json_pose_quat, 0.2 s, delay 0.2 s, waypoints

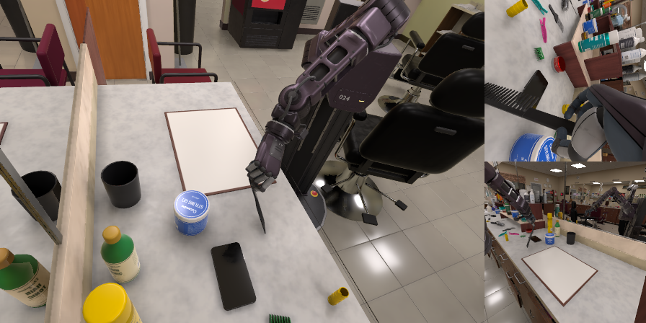R 561 -339 179, 8 -49 -87, 99 15 0, 8, tips 15 26 91, 15 54 91, 5 38 53, -8 35 47, -18 35 43. Camera 939 -402 622, -70 6 -71, -8 98 17
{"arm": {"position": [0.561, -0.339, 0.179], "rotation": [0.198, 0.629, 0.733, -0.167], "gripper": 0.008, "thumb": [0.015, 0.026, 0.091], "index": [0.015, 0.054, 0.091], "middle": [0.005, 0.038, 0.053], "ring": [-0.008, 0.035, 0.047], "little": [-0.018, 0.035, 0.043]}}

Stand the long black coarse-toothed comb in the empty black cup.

{"arm": {"position": [0.558, -0.354, 0.235], "rotation": [0.239, 0.608, 0.731, -0.197], "gripper": 0.000, "thumb": [0.015, 0.035, 0.086], "index": [0.017, 0.045, 0.086], "ring": [-0.009, 0.036, 0.047], "little": [-0.018, 0.034, 0.044]}}
